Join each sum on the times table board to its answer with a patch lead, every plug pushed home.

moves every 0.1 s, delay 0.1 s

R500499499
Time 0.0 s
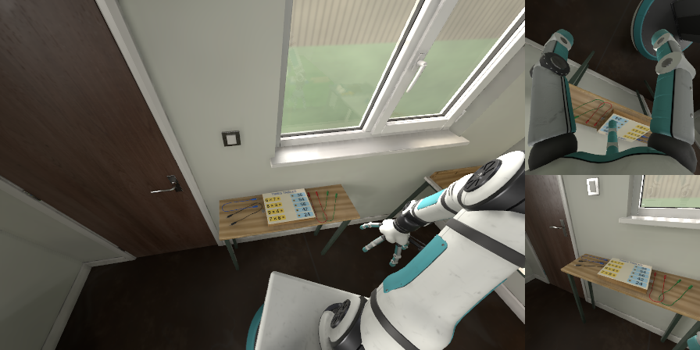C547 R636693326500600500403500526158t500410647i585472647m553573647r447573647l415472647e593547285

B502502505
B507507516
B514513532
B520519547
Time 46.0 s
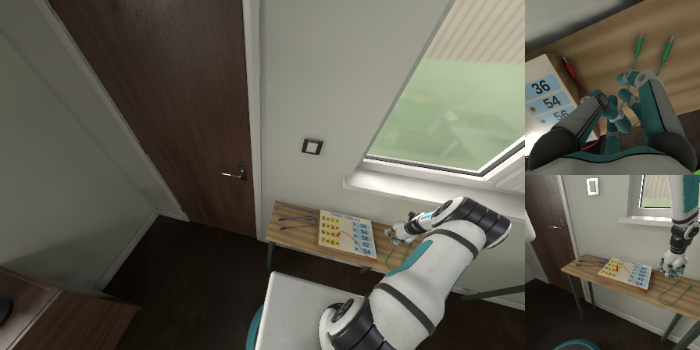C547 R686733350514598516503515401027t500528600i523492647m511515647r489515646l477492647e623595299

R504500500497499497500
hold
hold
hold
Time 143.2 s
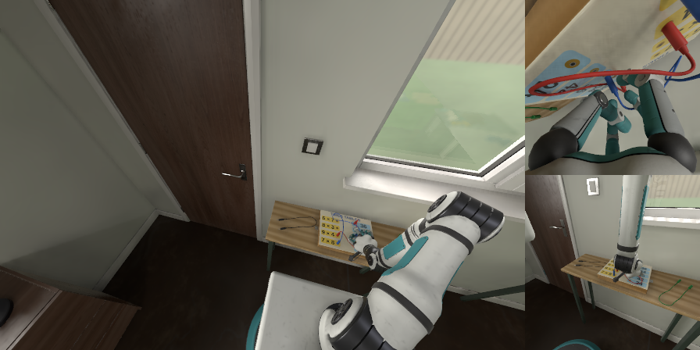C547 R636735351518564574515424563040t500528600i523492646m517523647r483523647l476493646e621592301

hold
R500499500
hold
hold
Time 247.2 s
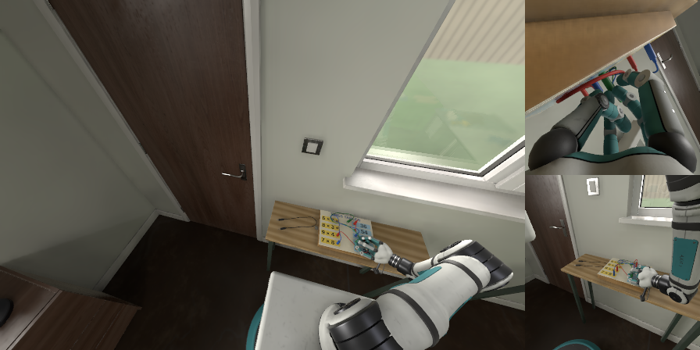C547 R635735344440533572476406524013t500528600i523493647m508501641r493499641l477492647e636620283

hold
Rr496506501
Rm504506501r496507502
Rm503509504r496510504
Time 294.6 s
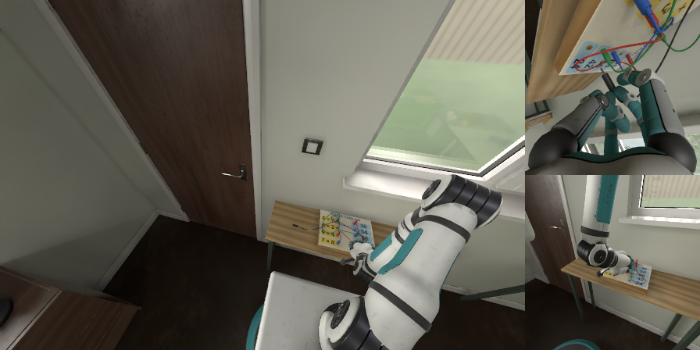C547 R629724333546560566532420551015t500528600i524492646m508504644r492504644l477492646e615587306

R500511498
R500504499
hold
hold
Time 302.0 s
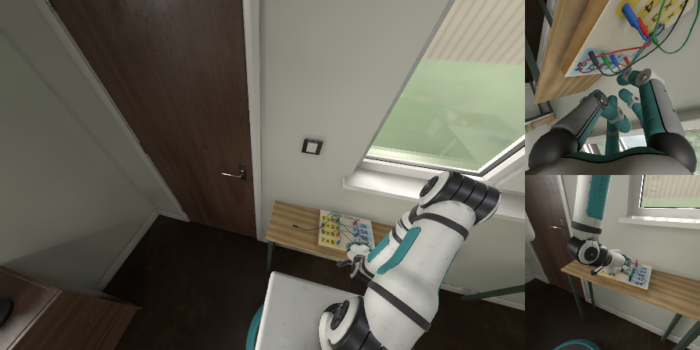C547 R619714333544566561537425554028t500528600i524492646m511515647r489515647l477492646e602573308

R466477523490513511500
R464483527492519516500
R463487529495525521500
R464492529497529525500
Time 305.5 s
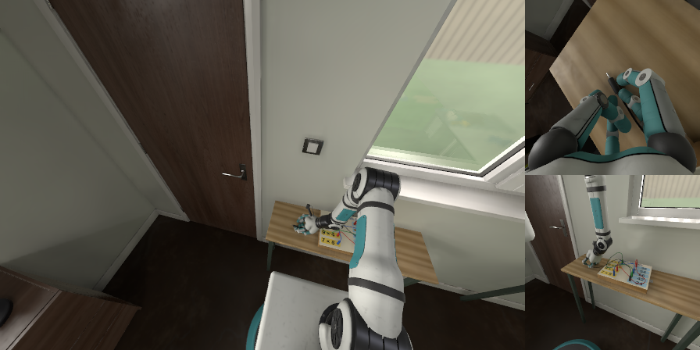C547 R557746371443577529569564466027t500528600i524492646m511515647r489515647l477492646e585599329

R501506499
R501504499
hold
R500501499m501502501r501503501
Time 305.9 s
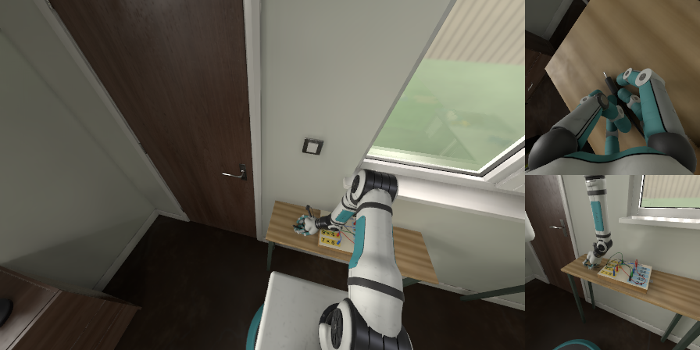C547 R557748371443577529569564466025t500528600i524492646m510513646r489513646l477492646e585600329

Rm501504502r501504502
Rm501506502r502506502
Rm494495499r507496499
Rm492492496r509493495
Rm493493496
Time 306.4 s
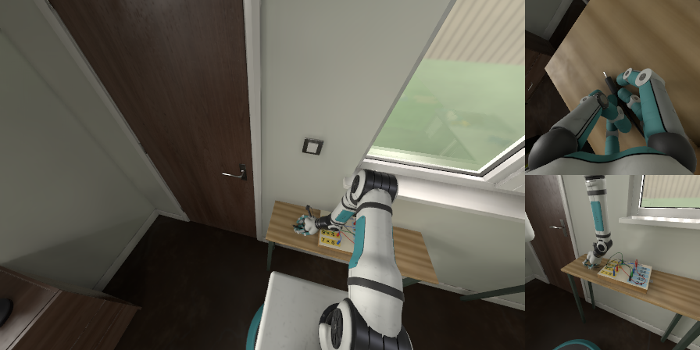C547 R557748371443577529569564466022t500528600i524492646m510512646r491512646l477492646e585601329

Rm494497497r507497497
Rm495501499r506500499
hold
hold
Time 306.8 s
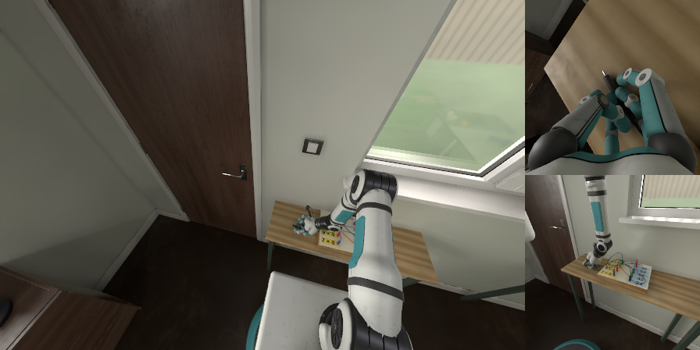C547 R557748371443577529569564466019t500528600i524492646m509509645r492509645l477492646e585601329

Rr506498497
Rm494500498
hold
hold
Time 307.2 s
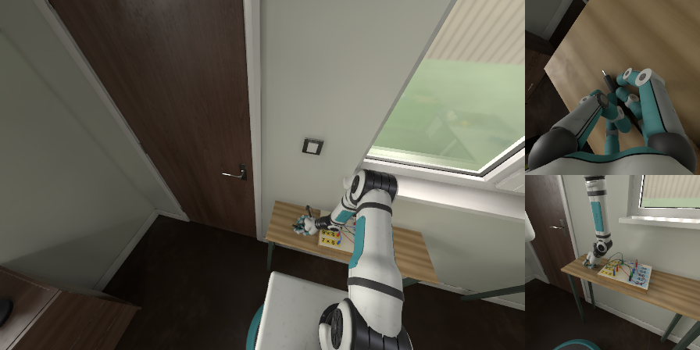C547 R557748371443577529569564466019t500528600i524492646m509509646r492509645l477492646e585601329

Rm490491492r509490492
hold
Rm490493493r509492493
Rm492499497r508498496
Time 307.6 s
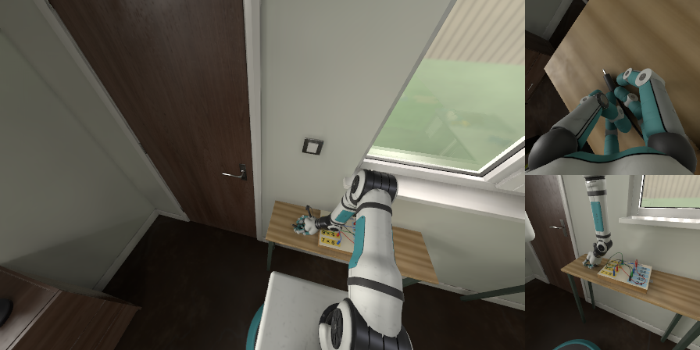C547 R557748371443577529569564466014t500527600i524492646m509503642r492503642l477492646e585601329

Rm493501499r508501498
hold
hold
hold
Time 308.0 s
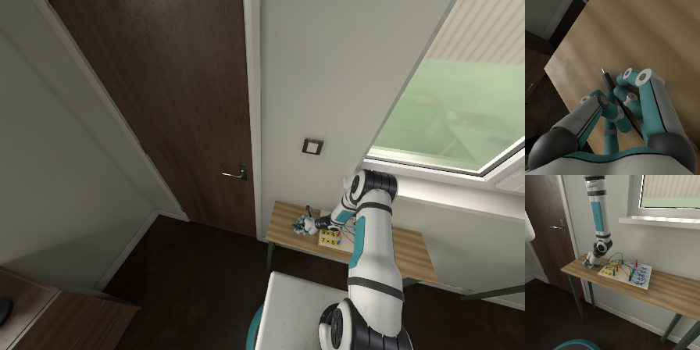C547 R557748371443577529569564466015t500528600i524492646m509504644r493504643l477492646e585601329

hold
R500497499
R500494499
R500491499
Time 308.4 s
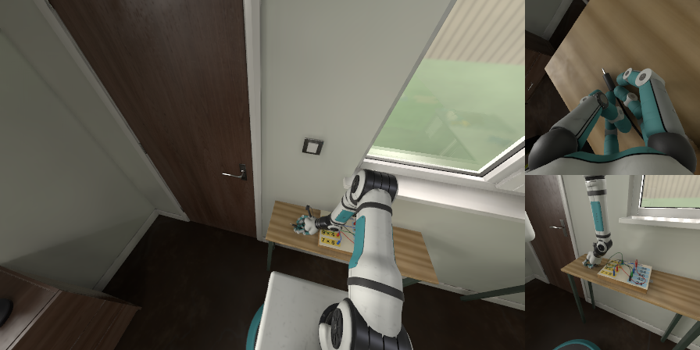C547 R557747371443577529569564466015t500528600i524492646m509505644r493504643l477492646e585600329

R501487499
R503479499500501500500
R505471498501501499500
R509462496502501495500
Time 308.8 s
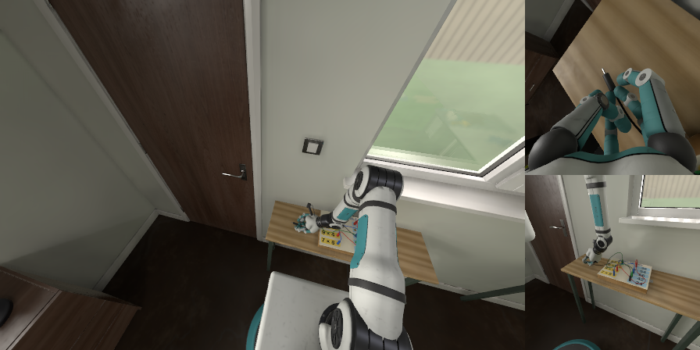C547 R558739371444577530569564465015t500528600i524492646m509505644r493504643l477492646e584592327

R512455495503501490500
R515454496503501486500
R516457496503500484500
R517463496503499483500
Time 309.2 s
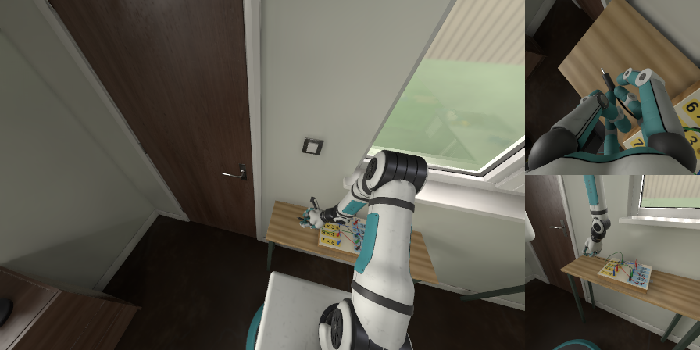C547 R565720370460585534579551467015t500528600i524492646m509505644r493504643l477492646e580570318

R518468496502499483500
R518472497501500482500
R518475497501500482500
R517479497500499482500
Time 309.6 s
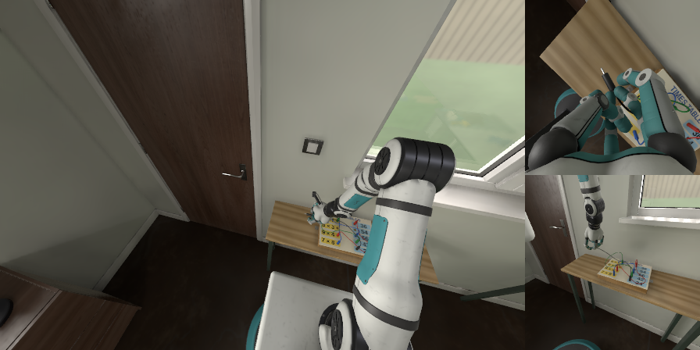C547 R573708369483592536590530469015t500527600i524492646m509505644r493504643l477492646e573556309

R517482497498500483500
R514486497498501486500
R510490498499501490500
R509493500500500491500
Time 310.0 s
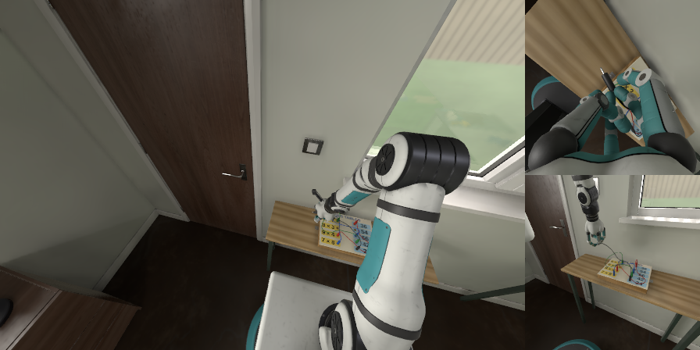C547 R580702368502594534594510468015t500528600i524492646m509505644r493504643l477492646e569551304

R509493499499500491500
R511492497498501489500
R514490497496502485500
R516490498495501482500
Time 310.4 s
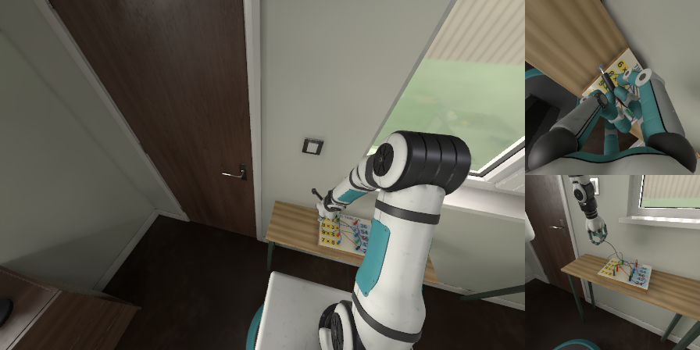C547 R585698368518593531594493467015t500528600i524492646m509505644r493504643l477492646e565549303

R517491498495501482500
R518492499494501482500
R518494499492501482500
R517497498491501483500
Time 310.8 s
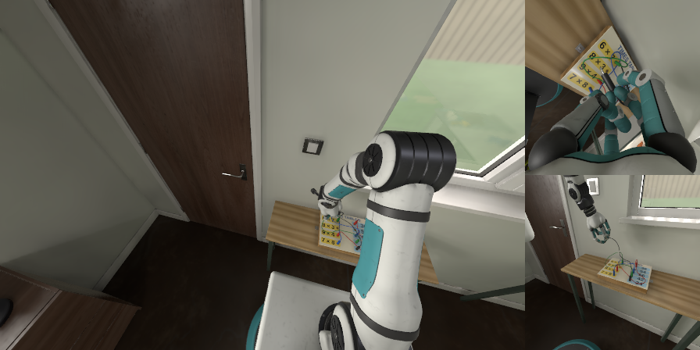C547 R593695367543588522588465468015t500528600i524492646m509505644r493504643l477492646e562551305

R516499499491502484500
R516501499490503484500
R515503500489503485500
R515506500488504486500
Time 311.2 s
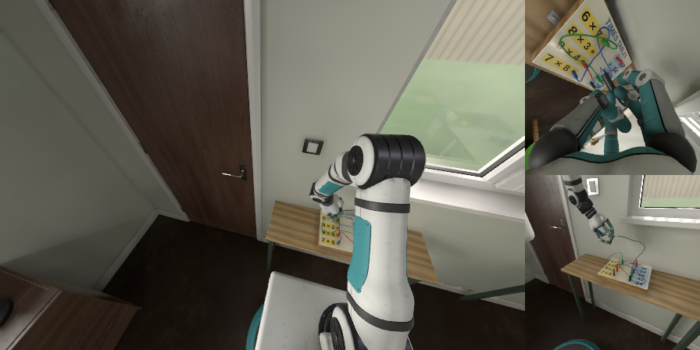C547 R600696367562578507576442473015t500528600i524492646m509505644r493504643l477492646e559557312

R514509500487505486500
R514514501487505487500
R514520501487506488500
R513531501490505492500
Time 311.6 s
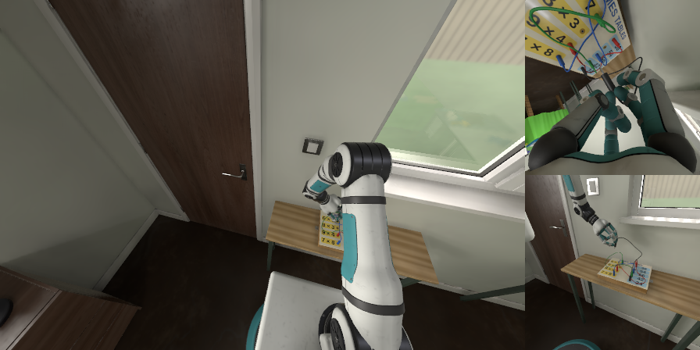C547 R607701367576564488562424481015t500527600i524492646m509505644r493504643l477492646e558573324

R511543501494503497500
R508547501496502499500
R504545500497501500500
R501535500
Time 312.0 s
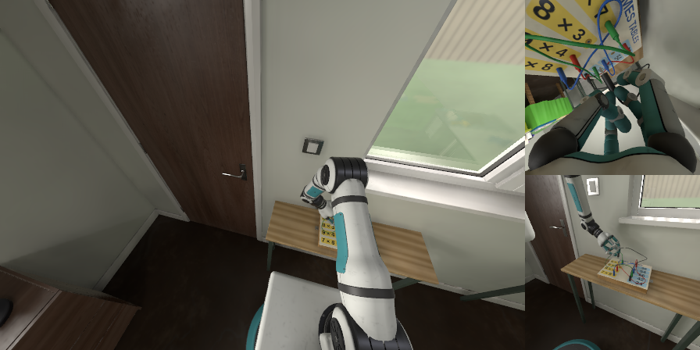C547 R610721367577560479558420485015t500528600i524492646m509505644r493504643l477492646e559592332

R500522499
R500510499500499500500
R500503499
hold
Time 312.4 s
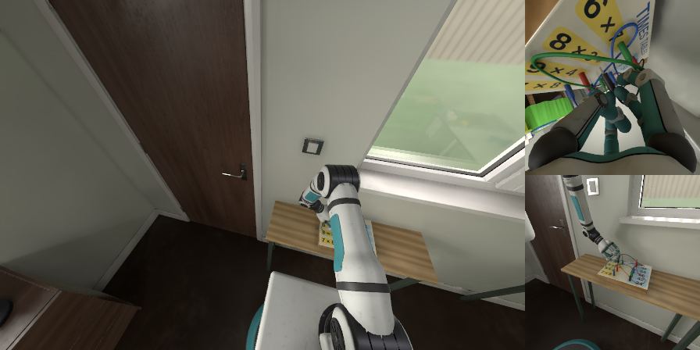C547 R610727367577560479558420485015t500528600i524492646m509505644r493504643l477492646e559598334

R501500499
hold
R501499499
hold
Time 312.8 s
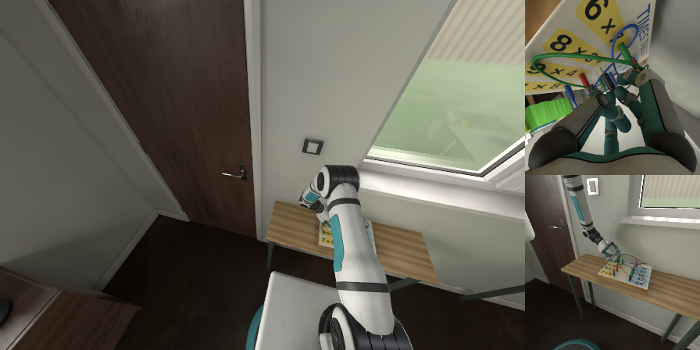C547 R610727367577560479559420485015t500528600i524492646m509505644r493504643l477492646e559598334

hold
hold
hold
hold
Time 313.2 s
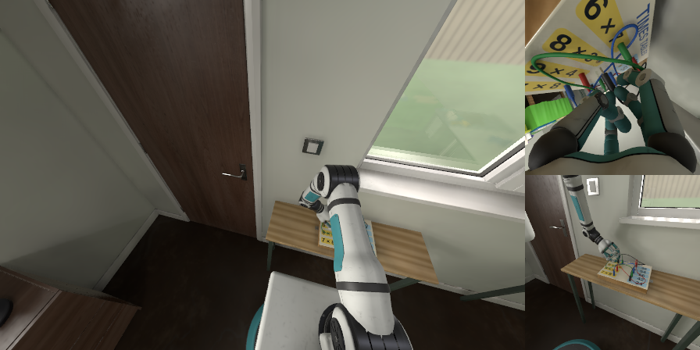C547 R610727367577560479559420485015t500528600i524492646m509505644r493504643l477492646e559598334

hold
R502503497502500499500
R503506496503500498500
R504507495502500498500
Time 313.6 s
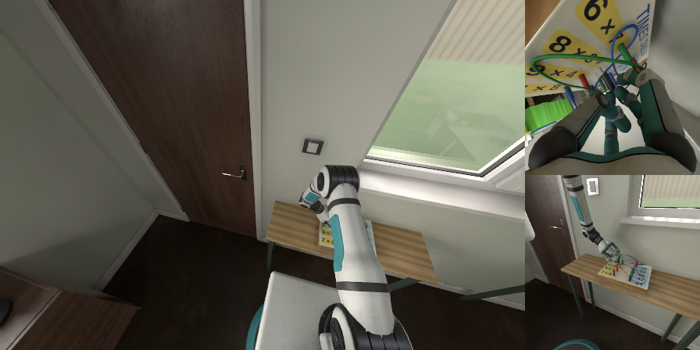C547 R610729367578560481557420484015t500527600i524492646m509505644r493504643l477492646e560599334

R506505497
R506503498
R504501498
R502500498
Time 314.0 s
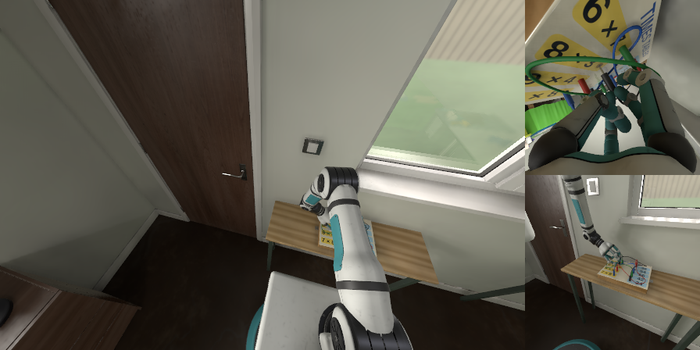C547 R612730366579559481557419483015t500528600i524492646m509505644r493504643l477492646e560601334

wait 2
R501500499
R502502499
R502502498
R501502498
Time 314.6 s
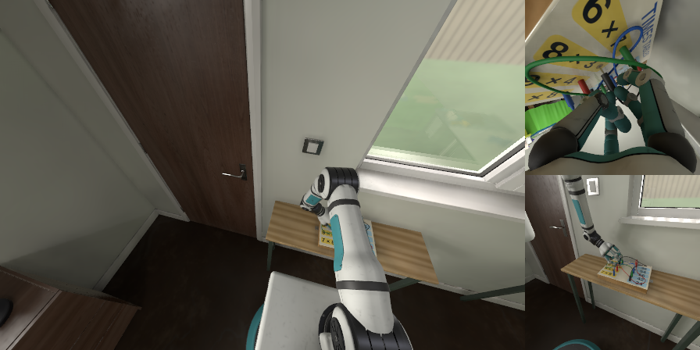C547 R613731366579559481557419483015t500527600i524492646m509505644r493504643l477492646e561602334

R501502499
R501502499
hold
hold
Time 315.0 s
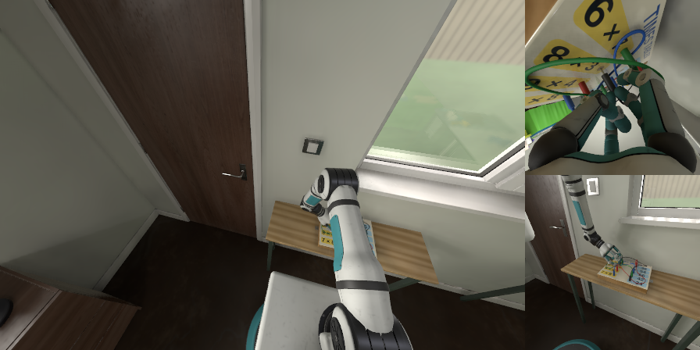C547 R613732366579559481557419483015t500528600i524492646m509506644r493504643l477492646e561603334

R501500499
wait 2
R500501499
R499503499
R499504499
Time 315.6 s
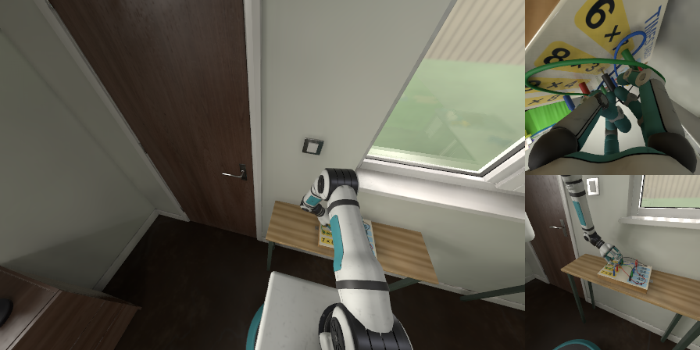C547 R613733366579559481557419483015t500527600i524492646m509506644r493505643l477492646e561603335

R499505499
R498506499
R497507499
R498507499
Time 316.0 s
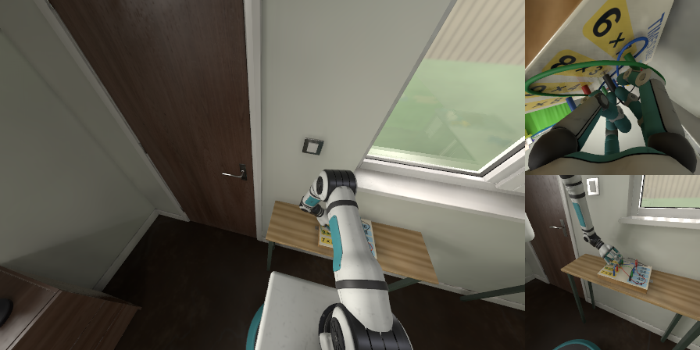C547 R612734367579559481556419483017t500528600i524492646m509507645r493507644l477493646e560605335

R498508499r507495495
R499509499m492495495r507493494
R499510498m492493494r507491493
R499508498
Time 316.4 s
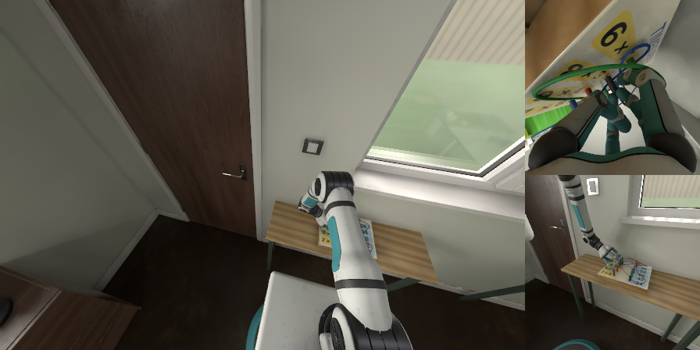C547 R611736367579558481556419483020t500528600i524492646m509510646r493511645l477493646e560608336

R499508498m492493495r507492494
R499508498r507491494
R499508498
hold
